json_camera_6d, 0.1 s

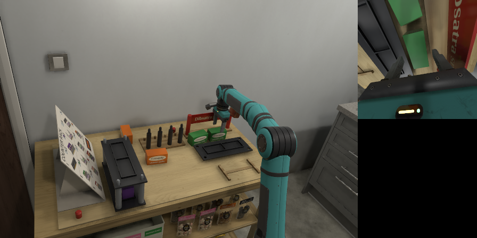R 231 44 1658, -10 84 53, -38 -52 76, 75. Camera 985, 10 -84 -53
{"arm": {"position": [0.231, 0.044, 1.658], "rotation": [-0.919, 0.131, -0.372, -0.383, -0.523, 0.762], "gripper": 0.075}}

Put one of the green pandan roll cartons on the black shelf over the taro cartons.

{"arm": {"position": [0.230, 0.049, 1.661], "rotation": [-0.919, 0.130, -0.372, -0.383, -0.523, 0.762], "gripper": 0.075}}
